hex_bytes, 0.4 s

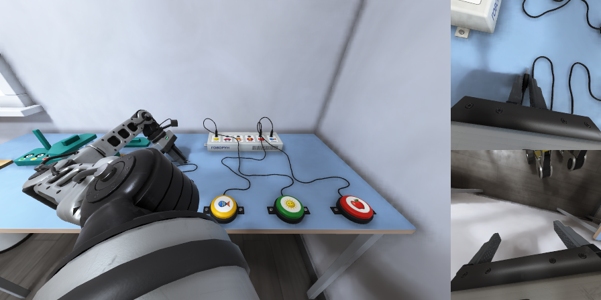R 409 130 -242, 0 100 0, -44 0 90, 110. L -183 377 507, 57 82 -4, -6 0 -100, 16. Base. Head 64 33. Camera 393, 0 54 84, 100 0 0

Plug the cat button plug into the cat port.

8008008008008008000007F47FF80B800800800FFF800800800800800
